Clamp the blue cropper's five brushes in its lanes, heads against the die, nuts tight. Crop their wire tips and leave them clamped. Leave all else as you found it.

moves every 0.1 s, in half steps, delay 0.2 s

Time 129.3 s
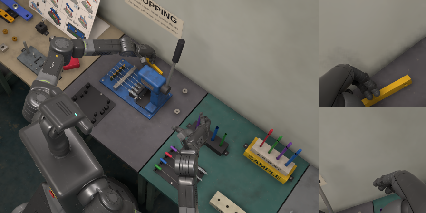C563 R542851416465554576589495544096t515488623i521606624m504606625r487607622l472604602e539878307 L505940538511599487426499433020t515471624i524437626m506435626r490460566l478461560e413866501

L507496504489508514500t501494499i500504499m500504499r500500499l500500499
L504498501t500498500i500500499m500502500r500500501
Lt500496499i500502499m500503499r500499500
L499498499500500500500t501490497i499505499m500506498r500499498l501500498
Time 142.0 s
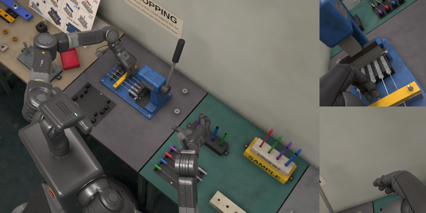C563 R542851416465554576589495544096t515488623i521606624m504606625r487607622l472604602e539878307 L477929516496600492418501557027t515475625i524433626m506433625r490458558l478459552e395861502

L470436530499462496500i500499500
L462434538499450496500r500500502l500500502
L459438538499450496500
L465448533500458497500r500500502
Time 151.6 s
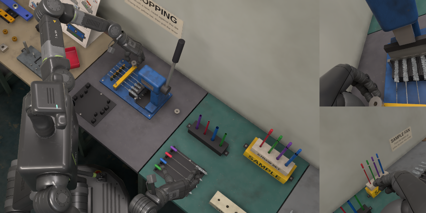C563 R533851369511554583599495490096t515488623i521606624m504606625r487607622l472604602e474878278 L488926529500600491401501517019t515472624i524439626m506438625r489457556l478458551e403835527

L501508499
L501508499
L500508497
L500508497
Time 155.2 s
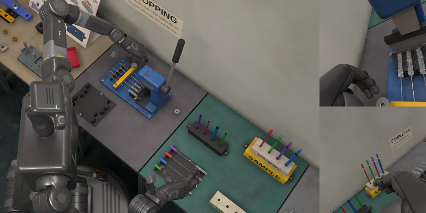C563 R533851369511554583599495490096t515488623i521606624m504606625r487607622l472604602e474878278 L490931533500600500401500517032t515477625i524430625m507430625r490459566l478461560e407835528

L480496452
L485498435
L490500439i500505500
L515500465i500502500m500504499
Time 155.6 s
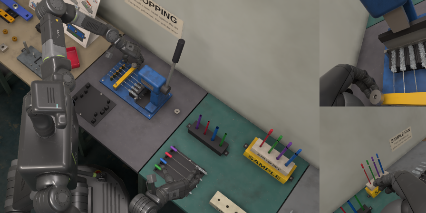C563 R533851369511554583599495490096t515488623i521606624m504606625r487607622l472604602e474878278 L485931528501600500401501516034t514476625i524429625m507426626r490459566l478461560e405830527

L544500496m499504499
L543500522m499501500
L521498535
L510496541m500499500
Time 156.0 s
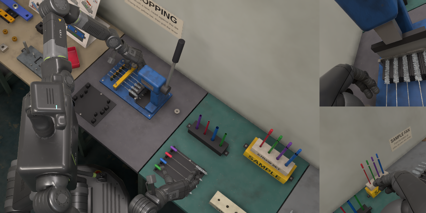C563 R533851369511554583599495490096t515488623i521606624m504606625r487607622l472604602e474878278 L490932525500600500401500517031t516477625i524431625m506431625r490459566l478461560e409832528

L506496545
L486498537t495493499
L463500520t498495499
L465498485t500499500
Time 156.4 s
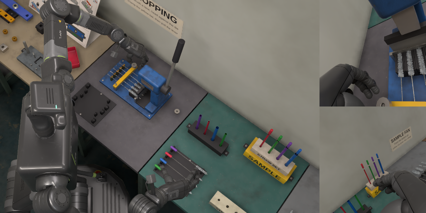C563 R533851369511554583599495490096t515488623i521606624m504606625r487607622l472604602e474878278 L490932534500600500401500517032t515477625i524431625m506430625r490459566l478461560e408834528

L479496453
L485498435i500501500
L490500439i500505499
L517500463m501505499
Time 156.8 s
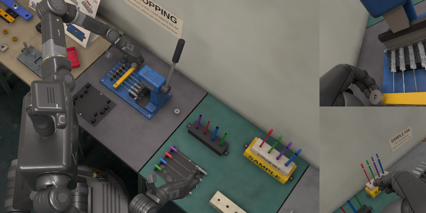C563 R533851369511554583599495490096t515488623i521606624m504606625r487607622l472604602e474878278 L485931528501600500401501516034t514476625i524429626m506425626r490459566l478461560e406830527

L544498496m500505499
L541500521m500501500
L521500532i500499500
L507498524
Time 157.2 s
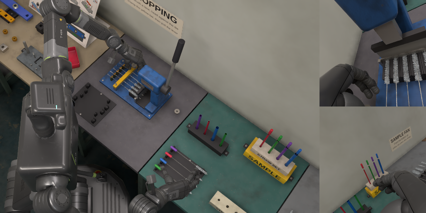C563 R533851369511554583599495490096t515488623i521606624m504606625r487607622l472604602e474878278 L490932525500600500401500517031t516476625i524431625m506431625r490459566l478461560e410831528

L504496513t495497499
Lt495494499
Lt495493498
Lt496492498
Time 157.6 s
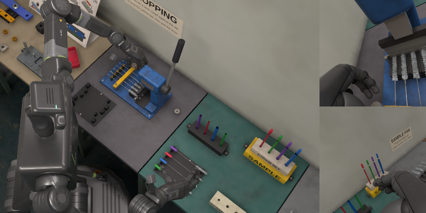C563 R533851369511554583599495490096t515488623i521606624m504606625r487607622l472604602e474878278 L490932528500600500401500517037t517482625i524430625m506430625r490459566l478461560e410832528

L507498510t497490498
L510496527t498489498
L496496533t499488498
L470498527
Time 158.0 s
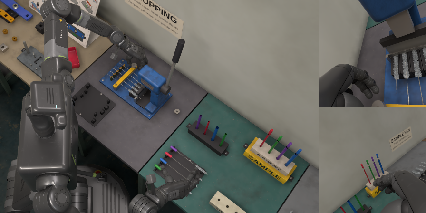C563 R533851369511554583599495490096t515488623i521606624m504606625r487607622l472604602e474878278 L491932531500600500401500516034t513479624i524430625m506430625r490459566l478461560e410833528

L460498500t501499500
L473498465t502504501
L484498442t502505502e504468496
L487500434t501504501i500505500e514468497
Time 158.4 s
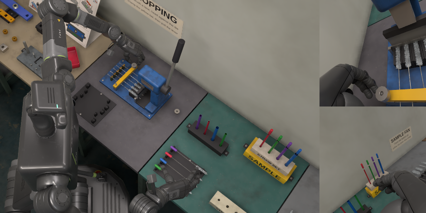C563 R533851369511554583599495490096t515488623i521606624m504606625r487607622l472604602e474878278 L486932532501600500401501516029t514472623i524426626m506430625r490459566l478461560e406831528

L505500452
L534500483i500501500m500506498
L543498514m500502499
L528498531m501500500
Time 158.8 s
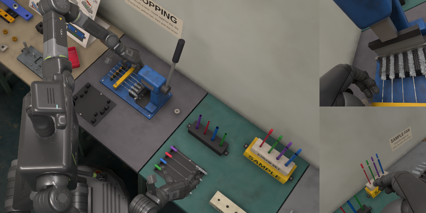C563 R533851369511554583599495490096t515488623i521606624m504606625r487607622l472604602e474878278 L487932523500600500401500517031t515476624i524431626m506430625r490459566l478461560e411827528

L514498540m500499500
L510498544
L495498545t492496499
L473498538t490493499
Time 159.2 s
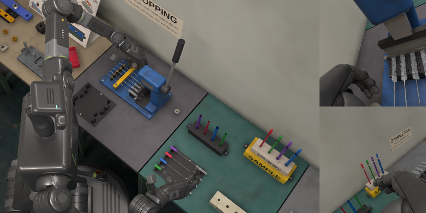C563 R533851368511554583599495490096t515488623i521606624m504606625r487607622l472604602e474878278 L490932530500600500401500517036t522482625i524430625m506430625r490459566l478461560e411831528

L463500503t496496499
L474498463t500499500
L484496439t502501500
L485498429
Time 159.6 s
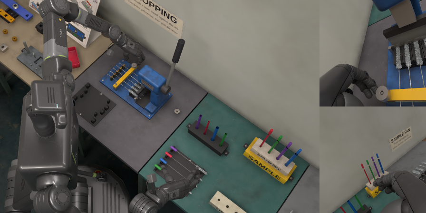C563 R533851369511555583599495490096t515488623i521606624m504606625r487607622l472604602e474878278 L486932533501600501401501516032t513475624i523427626m506430625r490459566l478461560e408829528

L504498450
L532500481m501505499
L545500514
L530500532
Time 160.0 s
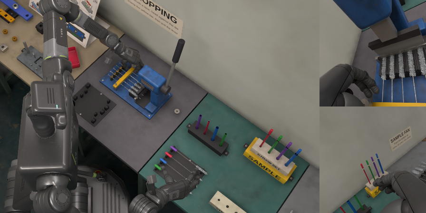C563 R533851368511554583599495490096t515488623i521606624m504606625r487607622l472604602e474878278 L487932523500600500401500517031t515476624i524430625m506429625r490459566l478461560e412826528

L513498530
Lt496498500
L503498508t492497500
Lt490497500
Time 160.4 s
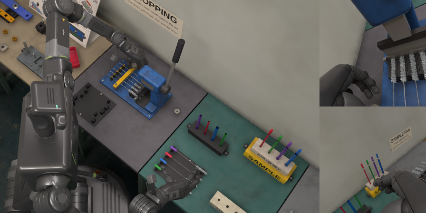C563 R533851369511554583599495490096t515488623i521606624m504606625r487607622l472604602e474878278 L490932527500600499401500517033t522478624i524430625m507430625r490459566l478461560e413829528

Lt488497499
L506498520t487496499
L507498541t486496499
L500498534t485495499
L487498501t484491498
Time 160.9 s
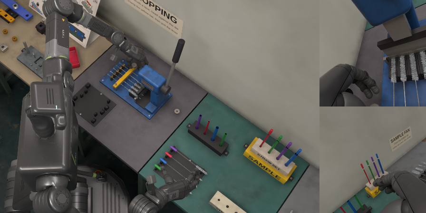C563 R533851368511554583599495490096t515488623i521606624m504606625r487607622l472604602e474878278 L490932528499600499401499516034t523479625i524430625m507430625r490459566l478461560e412831528

L479502473t500498499
L486498480t507501500
Lt508503501
hold
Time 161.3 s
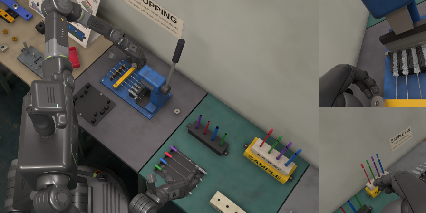C563 R533851369511555583599495490096t515488623i521606624m504606625r487607622l472604602e474878278 L488932529500600500401500517029t508474623i524430625m507430625r490459566l478461560e410829528

hold
hold
hold
hold
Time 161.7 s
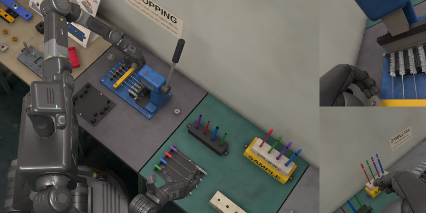C563 R533851369511554583599495490096t515488623i521606624m504606625r487607622l472604602e474878278 L488932529500600500401500517031t515477624i524430625m507430625r490459566l478461560e410829528

L501498499
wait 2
Lt500499500
L499498499500504500500t500494500i500505500m500504500
L499498499500508500500
L501496499500510500500t500495500i500505500m500504500
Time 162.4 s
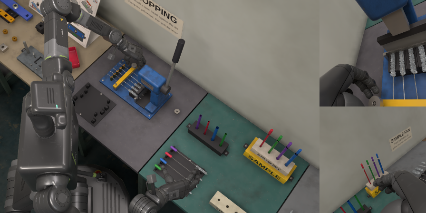C563 R533851369511554583599495490096t515488623i521606624m504606625r487607622l472604602e474878278 L487932529500600500402500518029t515475624i524431625m507431625r490459566l478461560e410829528

L501498499500510500500t501500500i500505500m500504500
L501498499500510500500t500501500i500505500m500504500
L501498499500510500500i500501500m500504501
L500498497500512500500t500493498i499503499m500502499
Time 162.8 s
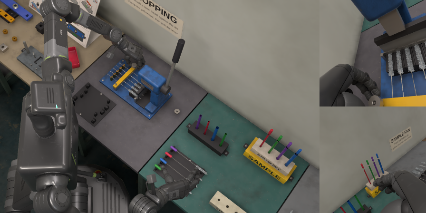C563 R533851369511554583599495490096t515488623i521606624m504606625r487607622l472604602e474878278 L488932529500600500403500525022t515473625i524437626m507436625r490459566l478461560e409831528

L499498499500518500500t502480494i498509497m499506497r500500497l501499498
L499498499500524500500t503470489i498514495m499511494
L501498499500530500500t502477493i498512496m499509496r500500497l501500497
L503498497500534500500i498513496m500510496r500500497l501500498
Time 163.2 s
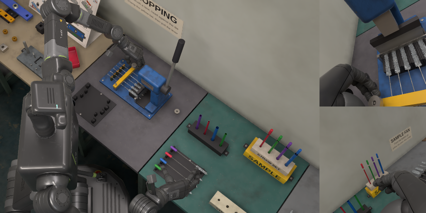C563 R533851369511554583599495490096t515488623i521606624m504606625r487607622l472604602e474878278 L487932529500600500407500537018t516470624i524437625m506438625r490459564l479460558e409833528

L501496496500538500500t500479493m500509496l500500498
L501498496501538501500t499476491i498515495m500510496r500500497l500500498
L500498497501540501500t498472489i497516494m500511495l500500498
L499498496500540500500t497469487i497518493m500511495r500499497l500499498
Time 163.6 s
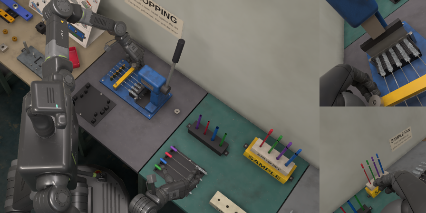C563 R533851369511554583599495490096t515488623i521606624m504606625r487607622l472604602e474878278 L488932529500600500420500559017t520470624i524437626m506440624r490459561l479460555e412837529

L499498496500538500500t495470487l500499498
L499498496499540501500t493470487r500499497l500499498
L497498494499538501500t491470487m500508496l500499498
L497498494500530500500
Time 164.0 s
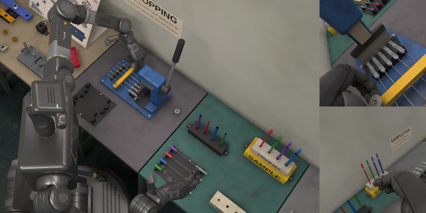C563 R533851369511554583599495490096t515488623i521606624m504606625r487607622l472604602e474878278 L488932530500600500439500579015t524469624i523436626m506441624r490458558l478459553e415842529

L500498497500494500500t489471487r500499499l500499499
Lt488471487
hold
Lt488471487r500499499
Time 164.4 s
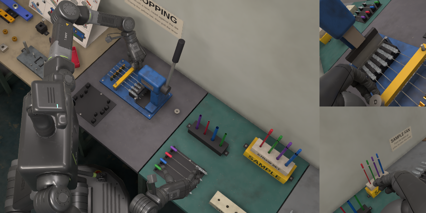C563 R533851369511554583599495490096t515488623i521606624m504606625r487607622l472604602e474878278 L488932529500600499441501581015t522469624i523436626m506441624r490458557l478458551e416843529

hold
L500496497500498500500t491479492i499513495m500506497
L500496497500484500500t497494498i500504499m500502499
L500498497500472500500t500501500i500499500m500499500r500501501
L499496499501472499500t500501500i500498500m500499500
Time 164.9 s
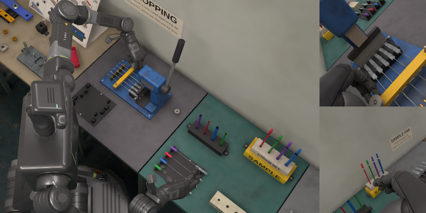C563 R533851369511554583599495490096t515488623i521606624m504606625r487607622l472604602e474878278 L488932529500600499437501578017t522470624i523436625m505441624r490457556l478458551e415842529

L499498499501480499500t500501500i499498500m500498500
L499498499500490500500t500501500i500497500m500498500
Lt499505500i500494500m500493500r500500502l500501501
Lt496506500m501490501l500502504
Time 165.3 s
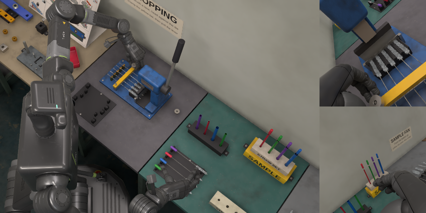C563 R533851369511554583599495490096t515488623i521606624m504606625r487607622l472604602e474878278 L488932529501600500426501567022t522472624i523434626m505438624r490458557l478458551e413839529

L501498499t495504500r500502506l501503504
L501494499t495502500r500501504l501501505
L501482499t497504500i500496500m500496500r500500504
L500468494r500500503l500500503
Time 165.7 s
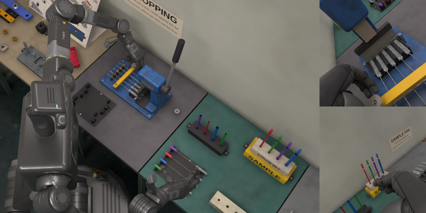C563 R533851369511554583599495490096t515488623i521606624m504606625r487607622l472604602e474878278 L488932529500600499426501567034t517477624i523429626m506428625r490459562l478461555e413839529

L496454490501502501500t499503500
L490442482501504501500r500500502l500500502
L481440465501510501500r500500502
L471448444501516501500
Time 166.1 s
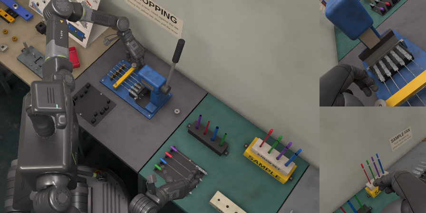C563 R533851369511554583599495490096t515488623i521606624m504606625r487607622l472604602e474878278 L487923528500600500427500568041t515481624i523425626m506425625r490459565l478461559e409834528

L459458420503522503500
L449464401504526504500
L443468393504530504500
L441472391504530504500
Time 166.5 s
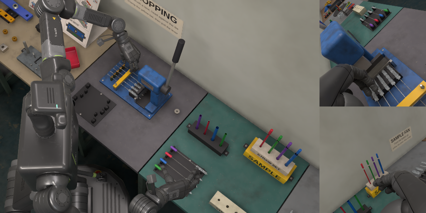C563 R533851369511554583599495490096t515488623i521606624m504606625r487607622l472604602e474878278 L478914513499600503438497578041t515481624i523425626m506425625r490459566l478461559e402824526

L449476401503528503500
L457478415501524504500
L470484442500516503500
L483490466500510503500
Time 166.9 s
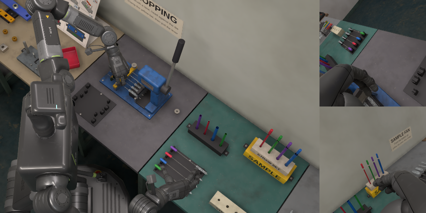C563 R533851369511554583599495490096t515488623i521606624m504606625r487607622l472604602e474878278 L467909492497600507455493589041t515481624i523425626m506425625r490459566l478461559e398816522

L493496484
hold
hold
L503498500
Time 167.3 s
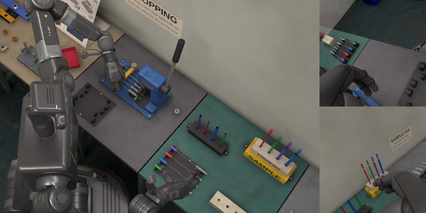C563 R533851369511554583599495490096t515488623i521606624m504606625r487607622l472604602e474878278 L464908488496600507460492591041t515481624i523425626m506425625r490459566l478461559e397815521

hold
hold
L503498500
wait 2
L501498499
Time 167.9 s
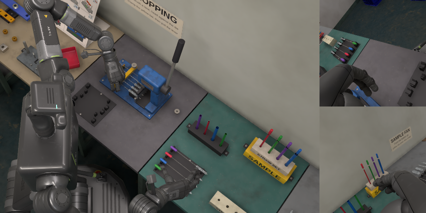C563 R533851369511554583599495490096t515488623i521606624m504606625r487607622l472604602e474878278 L464908488496600507459492591041t515481624i523425626m506425625r490459566l478461559e397815521

B500497504
B501490516
B502480532
L503496491501500499500 B503471548
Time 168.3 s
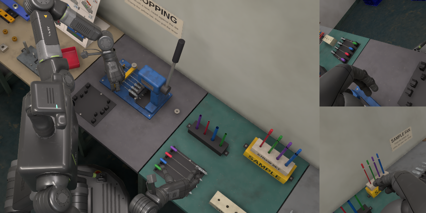C563 R534851370510555583600495492096t515488623i521606624m504606625r487607622l472604602e476878278 L463908488496600506458493590041t515481624i523425626m506425625r490459566l478461559e395815519

B504463559
B505458567
B505455571
B505457570
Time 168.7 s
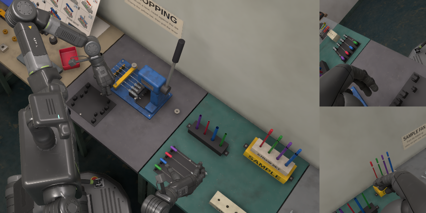C563 R539851373496554584599495508096t515488623i521606624m504606625r487607622l472604602e497878273 L450908478496600506443493582041t515481624i523425626m506425625r490459566l478461559e378815499

B505459566
B504465556
B503472545
B502481532
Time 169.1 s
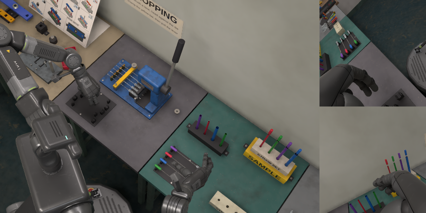C563 R544851379480554582596495528096t515488623i521606624m504606625r487607622l472604602e522878274 L437907465495600506429492570041t515481624i523425626m506425625r490459566l478461559e362815472

B501491515
hold
hold
hold
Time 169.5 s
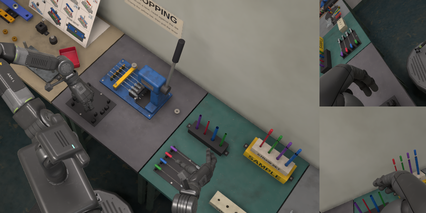C563 R546851381475554580594495533096t515488623i521606624m504606625r487607622l472604602e530878275 L433908460494600505425492565041t515481624i523425626m506425625r490459566l478461559e358815463

hold
hold
L516500496500498500500
L530506496499496499500
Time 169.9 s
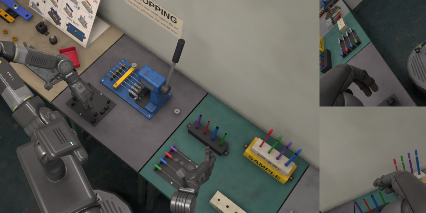C563 R545851382475554580594495533096t515488623i521606624m504606625r487607622l472604602e530878275 L433908461495600505425493565041t515481624i523425626m506425625r490459566l478461559e358815463

L555516493499494496500
L578522490499490493500
L598528487499486493500
L613530485497484492500
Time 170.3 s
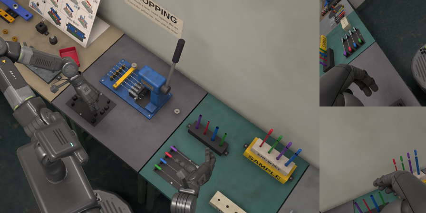C563 R545851382475554580594495533096t515488623i521606624m504606625r487607622l472604602e530878275 L443911459497600504422495562041t515481624i523425626m506425625r490459566l478461559e363821470

L619532482497480492500
L619532482499476493500
L620532481500468497500
L620532484503460500500
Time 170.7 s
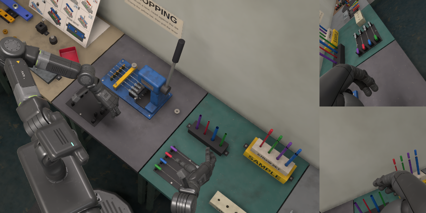C563 R546851382475554580594495533096t515488623i521606624m504606625r487607622l472604602e530878275 L467918456501600501414501551041t515481624i523425626m506425625r490459566l478461559e375846480

L620530487504452504500
L620530487506444506500
L617532487506438508500
L617532487507434510500
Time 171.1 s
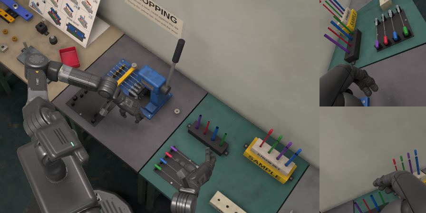C563 R546851382475554580594495533096t515488623i521606624m504606625r487607622l472604602e530878275 L492925453498600502402498519041t515481624i523425626m506425625r490459566l478461559e395875480

L615530492507432510500
L607528502507432510500e637552447
L601526521509432506500e626532447
L591522542511434503500e607516451
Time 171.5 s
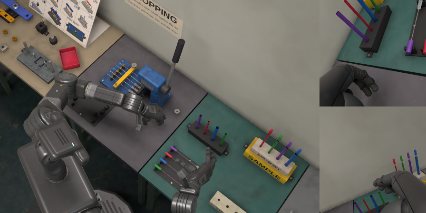C563 R546851382475554580594495533096t515488623i521606624m504606625r487607622l472604602e530878275 L516932451489599502405491471041t515481624i523425626m506425625r490459566l478461559e424892470

L578520560511438497500
L567516575511442494500
L556514577511448494500
L547514572511454494500
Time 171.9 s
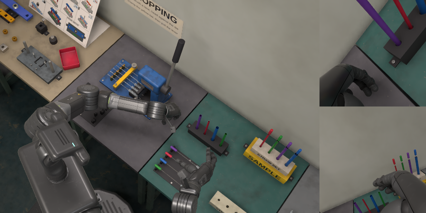C563 R546851382475554580594495533096t515488623i521606624m504606625r487607622l472604602e530878275 L534937462489599503427494432041t515481624i523425626m506425625r490459566l478461559e444894460

L527516552507470496500
L509516531506486497500
L497510517
hold
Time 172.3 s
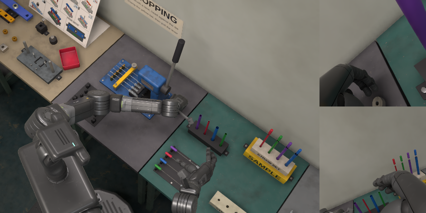C563 R546851382475554580594495533096t515488623i521606624m504606625r487607622l472604602e530878275 L541940472491599505445499417041t515481624i523425626m506425625r490459566l478461559e452893455

L497498503500500500500
hold
L499500501t500497500i500503500m500502500
L497510503t500495500i500506500m500504500
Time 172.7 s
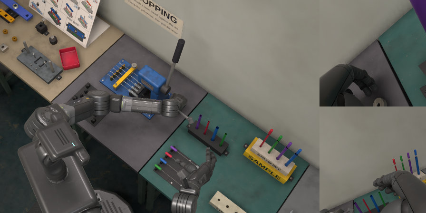C563 R546851382475554580594495533096t515488623i521606624m504606625r487607622l472604602e530878275 L541941473491599506445500416041t515481624i523425626m506425625r490459566l478461559e452893455

L494520506499498499500m500504500
L494520506t500496500i500506500m500504500
L497510503t500497500i500506500m500504500
Lt500497500i500506500m500504500
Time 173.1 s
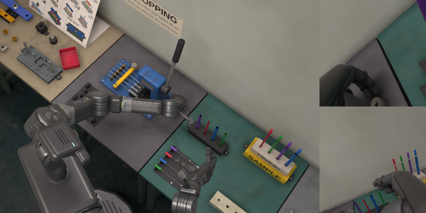C563 R546851382475554580594495533096t515488623i521606624m504606625r487607622l472604602e530878275 L541945474491599505446499416031t515476624i523431626m506430625r490459566l478461559e452894454

Lt499496500i500506499m500504500
L497498500t499496500i500506499m500504500
Lt500499500i500505500m500504500
Lt500501500i500499500m500504500
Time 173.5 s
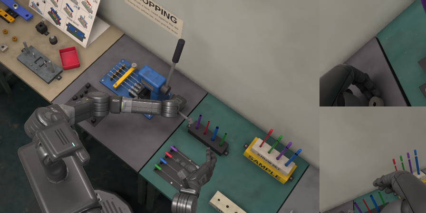C563 R546851382475554580594495533096t515488623i521606624m504606625r487607622l472604602e530878275 L541945474491599505446500416022t515473624i523438625m506435625r490459566l478461559e452894454

Li500499500m500504500
Lm500505500
Lt501495499i500503499m500500499
L497498500t501490498i500505499m500501499r500500498l501500499
